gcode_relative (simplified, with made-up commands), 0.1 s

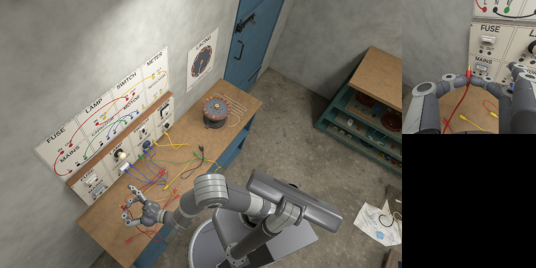R 317 544 1118, 59 77 -24, 79 -61 0, 4, tips 0 -16 160, 30 95 177, 0 12 161, -30 95 176. Base. Camera -119 443 2381, 47 -26 -85, -38 -92 7

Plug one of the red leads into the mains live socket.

G91 G1 X4.1 Y7.5 Z-15.3 A0.0 B0.2 C-2.0 S0.0
